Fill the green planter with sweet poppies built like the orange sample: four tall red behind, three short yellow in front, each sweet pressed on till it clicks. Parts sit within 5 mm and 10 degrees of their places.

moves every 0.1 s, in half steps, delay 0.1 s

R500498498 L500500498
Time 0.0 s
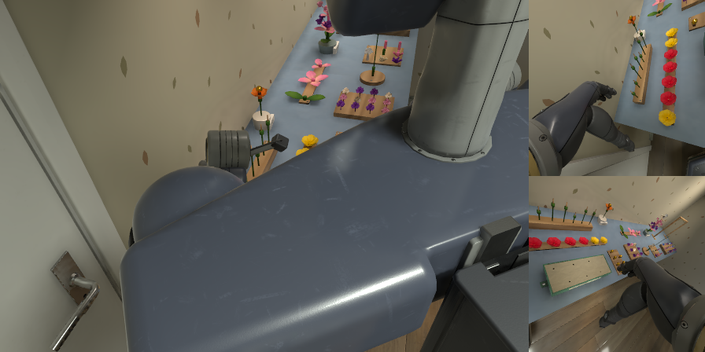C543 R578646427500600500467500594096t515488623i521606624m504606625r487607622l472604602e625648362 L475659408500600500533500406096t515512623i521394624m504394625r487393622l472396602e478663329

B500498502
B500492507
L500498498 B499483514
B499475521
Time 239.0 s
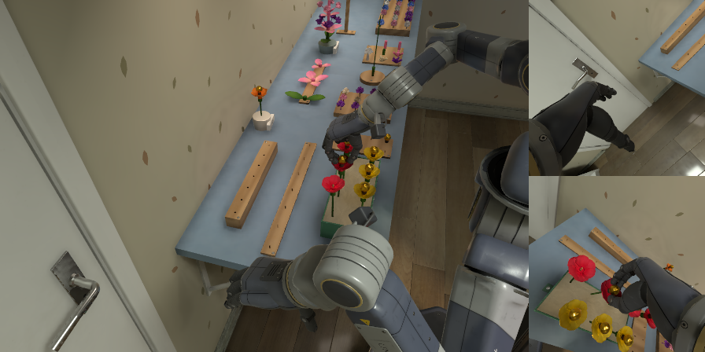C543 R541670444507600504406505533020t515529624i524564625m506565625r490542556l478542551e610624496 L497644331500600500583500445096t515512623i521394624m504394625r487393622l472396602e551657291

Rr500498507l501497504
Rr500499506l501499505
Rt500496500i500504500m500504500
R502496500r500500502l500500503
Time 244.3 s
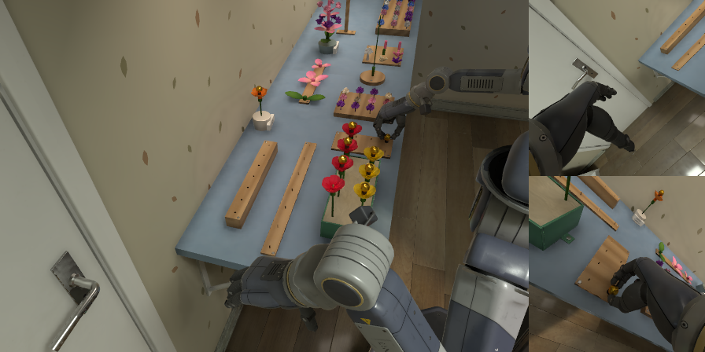C543 R591710515500600500405500532018t515530625i524564625m506564625r490540566l478539559e684645473 L497644331500600500583500445096t515512623i521394624m504394625r487393622l472396602e551657291

Rt500503499i499500500m500499499
Rt500504499r500500499l501500499
Rr500500498
Rl501500498
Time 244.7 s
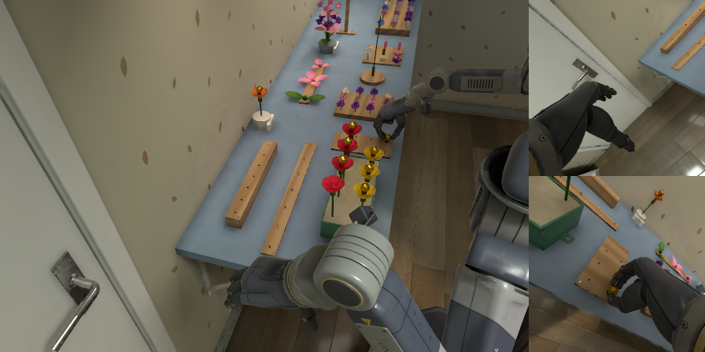C543 R591710515500600500405500532017t515531625i524563625m506563625r490540566l478539559e684645473 L497644331500600500583500445096t515512623i521394624m504394625r487393622l472396602e551657291

Rt500503499
hold
hold
R502480500
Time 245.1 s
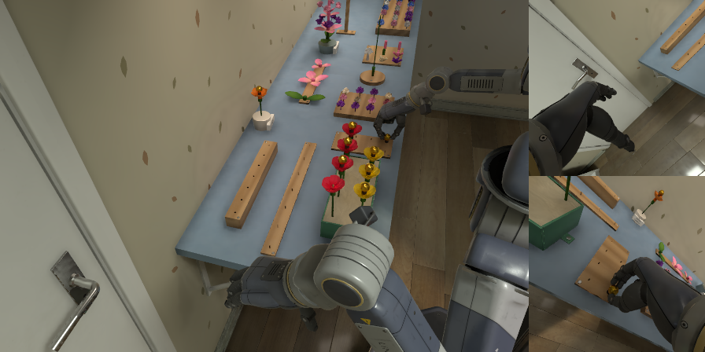C543 R591710515500600500405500532017t515531624i523564625m506563625r490540564l479539557e684645473 L497644331500600500583500445096t515512623i521394624m504394625r487393622l472396602e551657291

R499458496
R491434481e510472513
R481416467e507466517
R468412452e499470520
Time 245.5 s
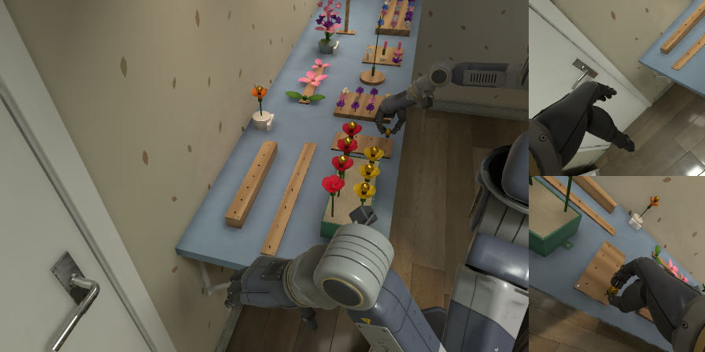C543 R590702513500600500405500532017t515531624i523564625m506563625r490540564l479539557e685641474 L497644331500600500583500445096t515512623i521394624m504394625r487393622l472396602e551657291

R461416441e490474526
R457422434e483476531
R454426428
R452432425
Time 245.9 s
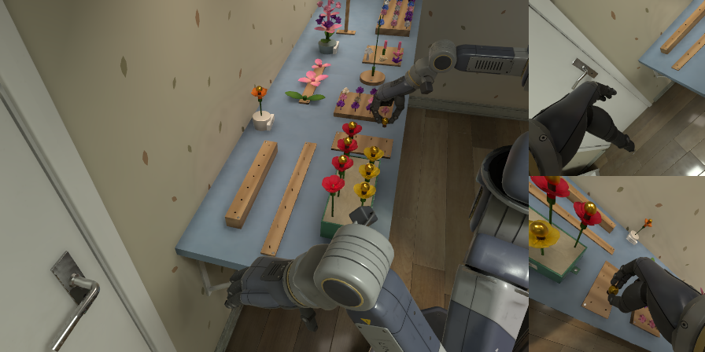C543 R583685503500600500405500532017t515531624i523564625m506563625r490540564l479539557e683635480 L497644331500600500583500445096t515512623i521394624m504394625r487393622l472396602e551657291

R451436423
R449440421
R447446419e417478553
R447450417e403474552
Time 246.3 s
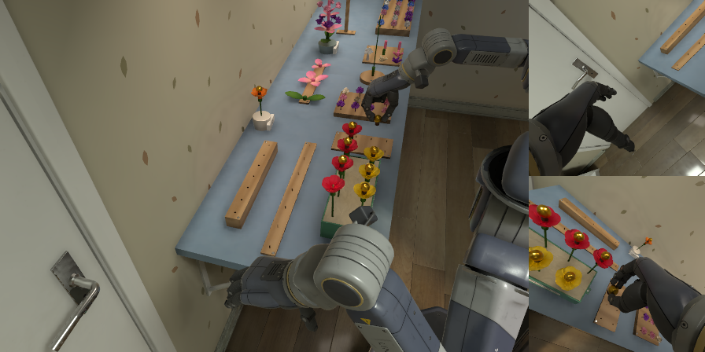C543 R570669484500600501405500532017t515531624i523564625m506563625r490540564l479539557e671632490 L497644331500600500583500445096t515512623i521394624m504394625r487393622l472396602e551657291

R446454415e390474546
R444460412e374474536
R441466410e362472524
R441474410e360474508
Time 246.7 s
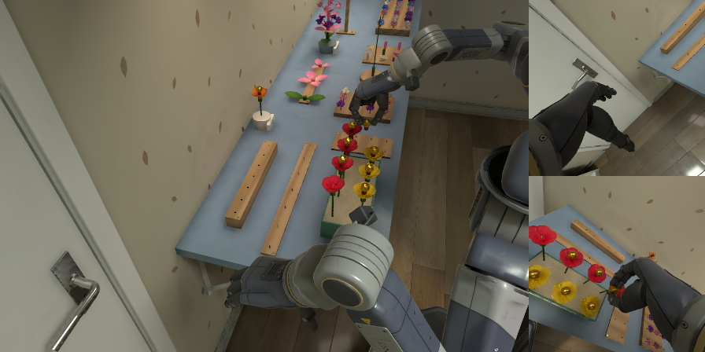C543 R558659465500600500405500532017t515531624i523564625m506563625r490540564l479539557e647626500 L497644331500600500583500445096t515512623i521394624m504394625r487393622l472396602e551657291

R441482408e361478493
R441492406e363482477
R441504406e373488465
R446516411e390496456
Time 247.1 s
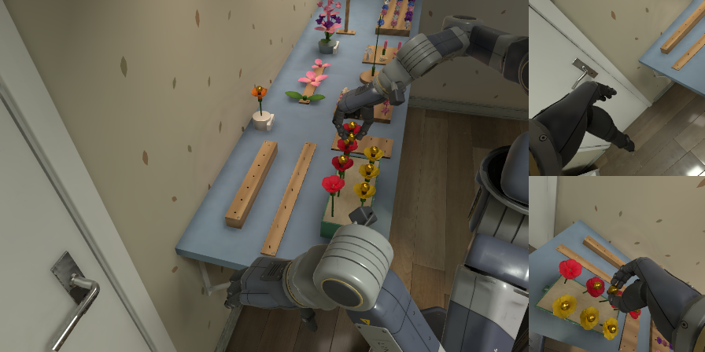C543 R544655445500600500405500532017t515531624i523564625m506563625r490540564l479539557e616621498 L497644331500600500583500445096t515512623i521394624m504394625r487393622l472396602e551657291

R451526423e409508451
R465528445e442512465
R481522467
R494512485
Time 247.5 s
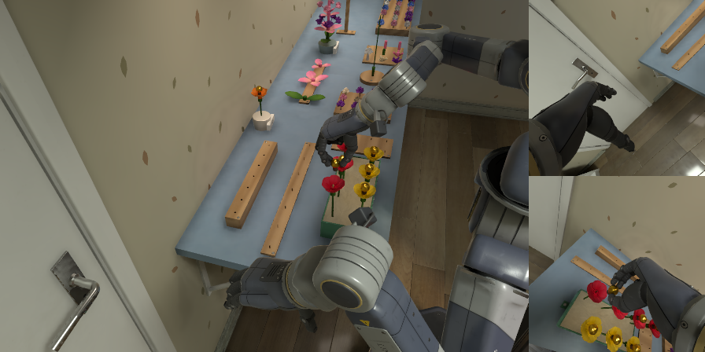C543 R533660428501600500405500532017t515531624i523564625m506563625r490540564l479539557e596621488 L497644330500600500583500445096t515512623i521394624m504394625r487393622l472396602e551657291

R501504496
hold
hold
hold
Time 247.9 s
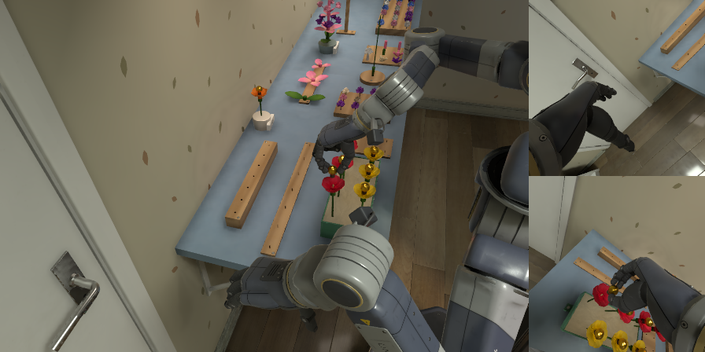C543 R532662426500600500405500532017t515531624i523564625m506563625r490540564l479539557e594622487 L497644331500600500583500445096t515512623i521394624m504394625r487393622l472396602e551657291

hold
hold
R504500501
hold
hold
R502498502
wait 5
R507516495499500504500
R511532490497500509500
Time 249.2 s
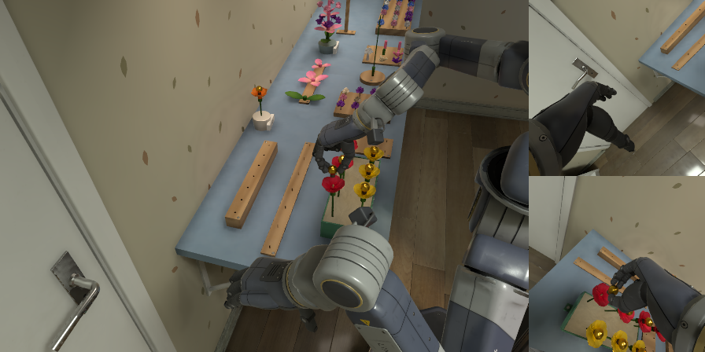C543 R532662427500600500405500532017t515531624i523564625m506563625r490540564l479539557e594622487 L497644331500600500583500445096t515512623i521394624m504394625r487393622l472396602e551657291

R507526495499500508500
R504512499
R504508499
R504508499
